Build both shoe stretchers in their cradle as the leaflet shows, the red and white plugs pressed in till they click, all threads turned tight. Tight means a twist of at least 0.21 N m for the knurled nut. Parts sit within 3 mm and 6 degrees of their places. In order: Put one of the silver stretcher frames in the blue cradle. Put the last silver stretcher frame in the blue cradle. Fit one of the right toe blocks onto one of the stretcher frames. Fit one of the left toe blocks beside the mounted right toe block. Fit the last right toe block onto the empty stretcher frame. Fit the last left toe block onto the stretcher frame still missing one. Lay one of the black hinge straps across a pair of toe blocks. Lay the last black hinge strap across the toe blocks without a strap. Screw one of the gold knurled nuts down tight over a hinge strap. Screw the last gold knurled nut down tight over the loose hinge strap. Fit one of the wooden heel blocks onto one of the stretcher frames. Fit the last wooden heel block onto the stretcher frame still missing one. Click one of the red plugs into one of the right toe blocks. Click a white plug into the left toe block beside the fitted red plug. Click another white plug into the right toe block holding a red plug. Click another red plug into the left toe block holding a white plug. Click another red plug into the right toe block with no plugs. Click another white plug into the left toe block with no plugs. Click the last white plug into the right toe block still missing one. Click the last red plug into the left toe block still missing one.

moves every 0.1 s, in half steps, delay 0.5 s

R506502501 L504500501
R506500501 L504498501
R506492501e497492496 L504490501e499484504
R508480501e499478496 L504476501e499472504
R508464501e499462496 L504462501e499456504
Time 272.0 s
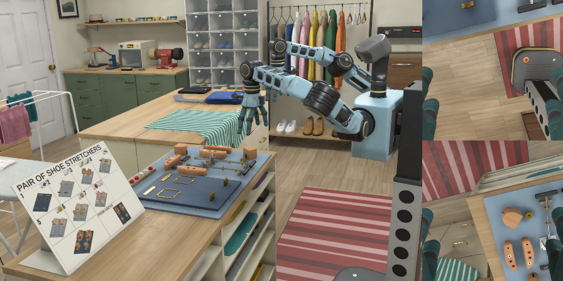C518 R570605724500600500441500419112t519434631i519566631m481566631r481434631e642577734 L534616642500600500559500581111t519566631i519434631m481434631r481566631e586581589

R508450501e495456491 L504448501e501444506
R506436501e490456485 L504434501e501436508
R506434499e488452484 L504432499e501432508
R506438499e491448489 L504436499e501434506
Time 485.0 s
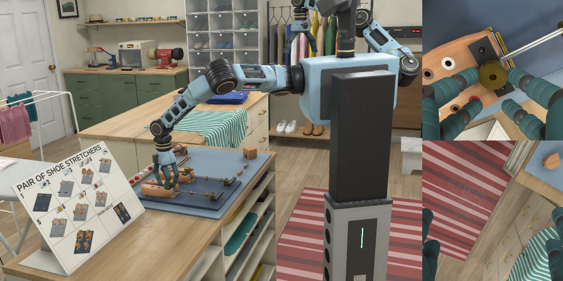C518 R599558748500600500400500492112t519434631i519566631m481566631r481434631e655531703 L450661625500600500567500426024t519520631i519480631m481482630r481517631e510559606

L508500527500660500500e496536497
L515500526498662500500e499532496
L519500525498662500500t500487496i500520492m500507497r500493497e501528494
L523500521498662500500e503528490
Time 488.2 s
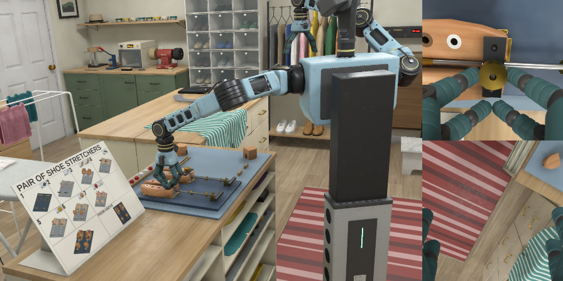C518 R599558748500600500400500492112t519434631i519566631m481566631r481434631e656531703 L452662624500600500593500464021t519519631i519482631m481492627r481508628e516573596

L510502501500460500500t500504500i500496500m500496500r500504500e506546497
L516502500500422500500t500504500i500496500m500495501r500505501e504522499
L522500503500390500500t500502500e498494502
L526500503500368500500i500499500m500492502r500509502e491478505
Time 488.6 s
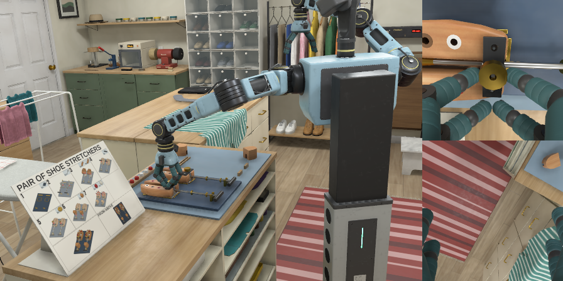C518 R599558748500600500400500492112t519434631i519566631m481566631r481434631e656531703 L451662624500600500593500463022t519520631i519481631m481491627r481508628e517574595

L527500508500358500500m500491502r500510502e489468509
L525500511500352500500m500491502r500509502e489474511
L522500517500350500500e491486509
L519500521500350500500m500496501r500503501e491496509
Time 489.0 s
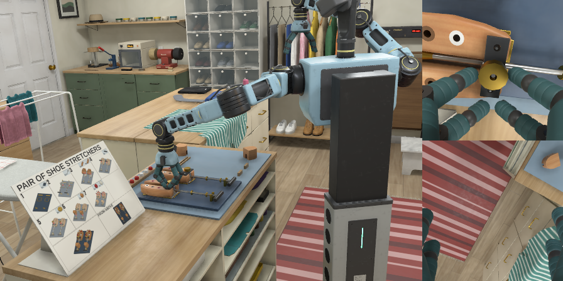C518 R599558748500600500400500492112t519434631i519566631m481566631r481434631e655531703 L453662624500600500600500494030t519524631i519477631m481488628r481512628e519577594

L517500522500350500500r500502501e489500511
L513500524500350500500e486504512
L509500525500350500500r500501500e484508514
L503502527500350500500e482508518
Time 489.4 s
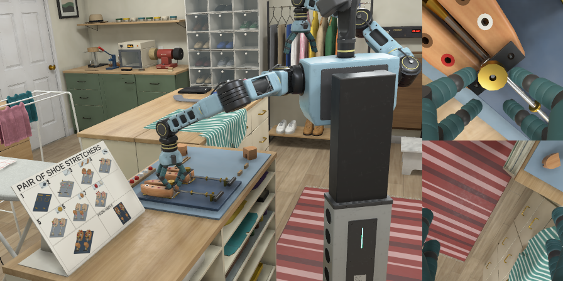C518 R599558748500600500400500492112t519434631i519566631m481566631r481434631e655531703 L456662625500600500582500557031t519524631i519477631m481479630r481521630e518571594

L499502526500348500500e479510519
L493500523500348502500e479510519
L489500523500350502500e479510521
L487500520500350502500e477512523
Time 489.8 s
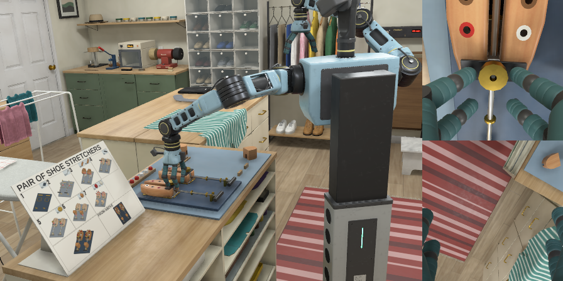C518 R599558748500600500400500492112t519434631i519566631m481566631r481434631e655531703 L458662628500600500516500599031t519524631i519477631m481477631r481523631e518569595

L484500516500350500500e476510525
L482500512500350500500e476512525
L481500506500350500500e479510523
L482500502500350500500e481510522
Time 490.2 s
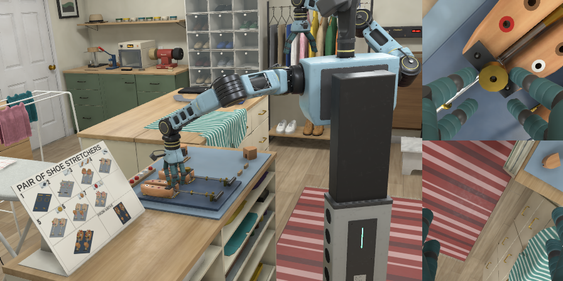C518 R599558748500600500400500492112t519434631i519566631m481566631r481434631e656531703 L456662631500600500432500573031t519524631i519477631m481476631r481524631e515569597

L482498496500350500500e483508520
L485498492500350500500e486512516
L487500488500350502500
L490500485500356502500t500498500i500503500m500503500r500497500
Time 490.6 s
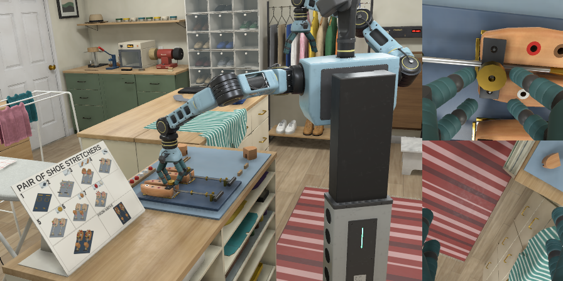C518 R599558748500600500400500492112t519434631i519566631m481566631r481434631e655531703 L454662633500600500401500511031t519524631i519477631m481476631r481524631e512568600

L494500485500368500500t500493498i500510497m500510497r500490497
L498500488500394500500t500498500i500501500m500504500r500495500e493508509
Lt499500500m500499501r500501501e493514507
L504502501500484500500t500496499i500507498m500505499r500495499
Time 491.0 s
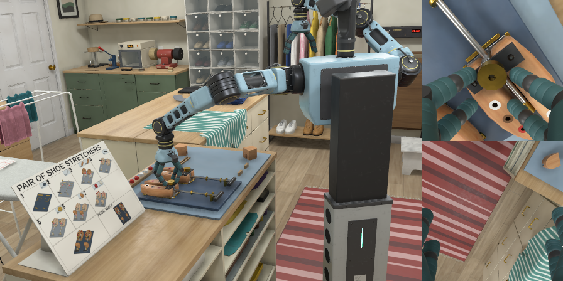C518 R599558748500600500400500492112t519434631i519566631m481566631r481434631e656531703 L450662632500600500430500429031t519524631i519477631m481476631r481524631e511568602

L507500509498534500500t500494498i500510497m500509497r500492497
L510500515498578500500t500493498i500512496m500511496r500489496e496524503
L513500520498610500500t500493498r500492497e498528500
L517500520500630500500t500492498i500513496m500506498r500493498
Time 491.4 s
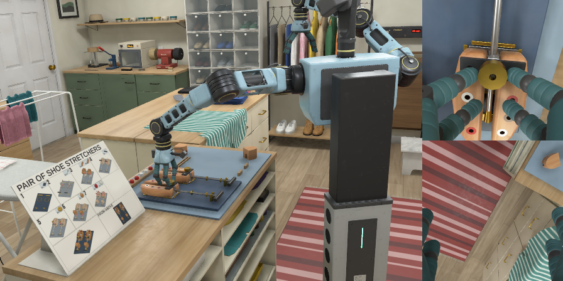C518 R599558748500600500400500492112t519434631i519566631m481566631r481434631e656531703 L449662629500600500480500402025t519521630i519479630m481482630r481518630e510566603

L520500519500640500500t500491498i500514496m500505499
L522500515500644500500t500490497i500516495m500506498r500494498
L525500511500646500500t500488497i500518494m500507498r500494498e505522491
L527500508498646500500t500487496i500520493m500508497r500492497e508520489
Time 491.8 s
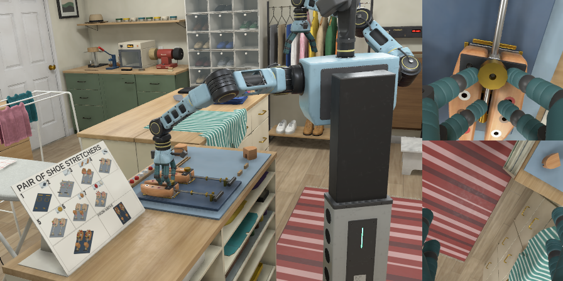C518 R599558748500600500400500492112t519434631i519566631m481566631r481434631e655531703 L449662630500600500464500407022t519519630i519481630m481490628r481510628e510567603

L528502504498646500500t500488496i500519493m500506497r500493497e510518487
L528502500498646500500t500491497i500516495m500503499r500497499e510518487
L527502494500646500500t500493498i500512496m500499500r500501500e512514485
L524502489500646498500t500495499i500509497m500497501r500503501e512518485
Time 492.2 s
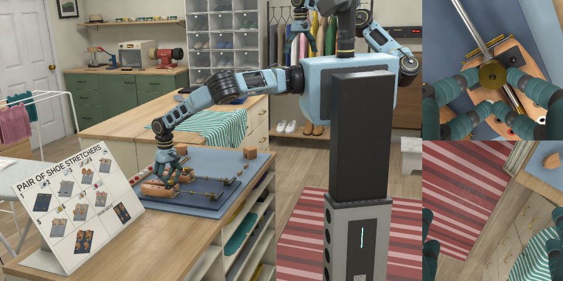C518 R599558748500600500400500492112t519434631i519566631m481566631r481434631e655531703 L451662633500600500406500465021t519518630i519481630m481494627r481506627e511568601

L520502487500646498500t500496499i500508498m500496501r500504501e512514487
L516502484498646500500i500507498m500496501r500504501e510516489
L515502482498646500500t500496499i501506499m500497502e510516489
L511502481498640500500t499495499i501508498m500499501r500500501e510518489
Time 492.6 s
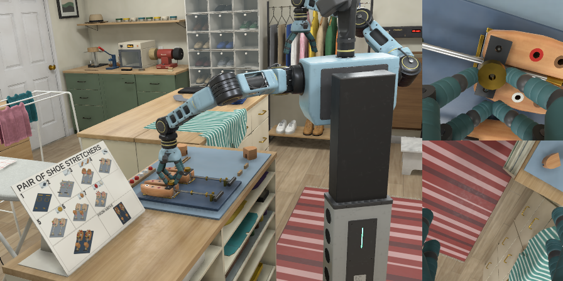C518 R599558748500600500400500492112t519434631i519566631m481566631r481434631e656531703 L455662633499600500409500541021t519518630i519481631m481493627r481507627e514568599

L506502483498628498500t499494498i501510497m500502500r500498500e507518493
L504502486500602498500i501509497e503520496
L503502492500566500500t500495499i501508498m500501500r500499500
Lt500496499i501507498m500498500r500502500
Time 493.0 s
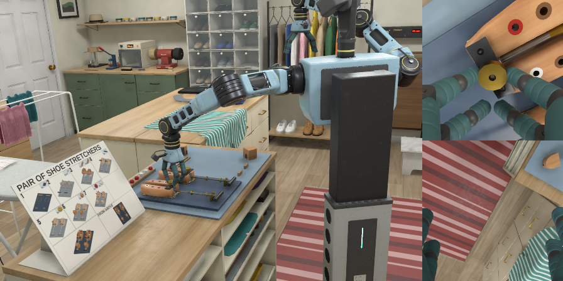C518 R599558748500600500400500492112t519434631i519566631m481566631r481434631e655531702 L458662630499600500465500593022t519519631i519481631m481489629r481511628e516569596

Lt500497499i501506499r500503501
Li501505499m500497501r500504501
Li501505499r500502501
Lt500495499i501508498m500501500r500499500
